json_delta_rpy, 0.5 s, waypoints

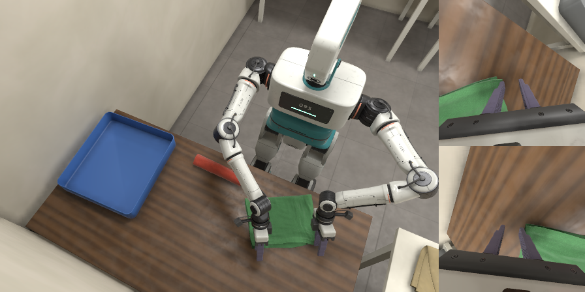R 644 56 38, 41 23 -88, -77 -43 -47, 40. L 518 267 37, 40 23 -88, 77 43 47, 40. Base. Camera 917 47 1371, -42 -23 -87, -45 89 -2

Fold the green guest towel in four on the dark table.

{"right": {"position": {"x": -4.2, "y": 1.1, "z": 29.2}, "rotation": {"roll": -1.6, "pitch": 0.4, "yaw": 3.8}}, "left": {"position": {"x": -1.1, "y": -0.2, "z": 29.7}, "rotation": {"roll": 1.1, "pitch": 1.2, "yaw": -4.3}}, "base": {"forward": -0.2, "left": 0.0, "turn_left": 0.0}}
